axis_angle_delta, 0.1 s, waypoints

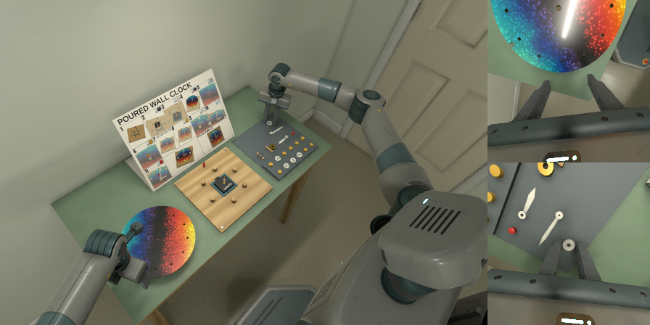R 695 -498 4, 0 0 -100, 93 37 0, 31. L 536 322 61, 0 0 -100, -91 -41 0, 80. Base. Camera 198 318 980, 35 -47 -81, -73 -68 8

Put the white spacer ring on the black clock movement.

right position: 0.0 0.0 -0.2; rotation: -0.26 0.10 -0.96 0.8; gripper: 1.3
left position: 0.0 0.0 0.0; rotation: -0.02 -0.11 -0.99 0.9
base: 0.0 0.0 0.0
